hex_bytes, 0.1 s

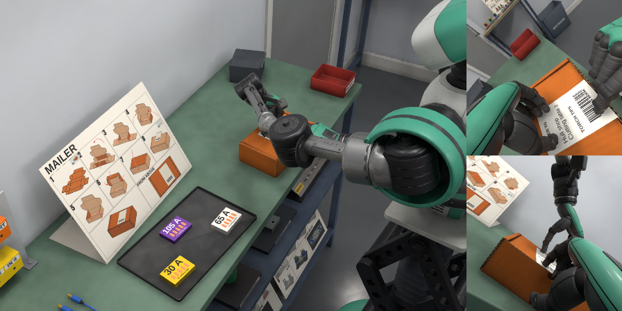R 186 1105 1320, -59 74 32, -65 -67 36, 28, tips 15 17 125, 15 78 125, 7 43 74, -10 40 66, -21 39 59. L 110 1078 1398, -1 100 1, -59 0 -80, 36, tips 15 -22 125, 21 -72 126, 4 -73 125, -12 -73 122, -27 -75 109. Base. Camera 2043, 0 65 76, 100 1 0

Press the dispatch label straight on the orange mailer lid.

80A7FC808800800800B7C800800800800800800800800800800800800800800800800800800800800800994800800800800800800800800800800800800800800800800800800
